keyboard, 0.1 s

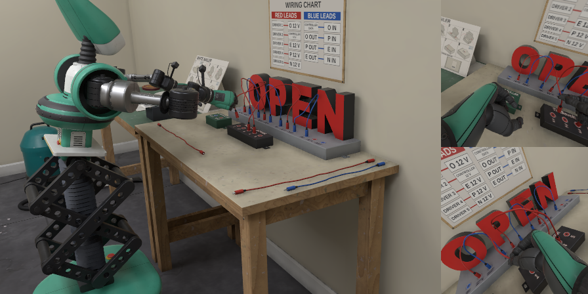R 28 431 1936, 32 45 83, 93 4 -38, 0, tips 15 43 126, 16 56 127, 6 45 63, -10 43 56, -22 42 51. L -110 446 2008, 64 68 -36, -48 -1 -88, 11, tips 15 -28 125, 15 -65 125, 6 -44 74, -10 -40 66, -21 -39 60. Base. Camera 578, -2 31 95, 100 6 0

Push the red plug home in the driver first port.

R> a6 r2 s2 i2 q3 l1 L> d5 f2 s11 x1
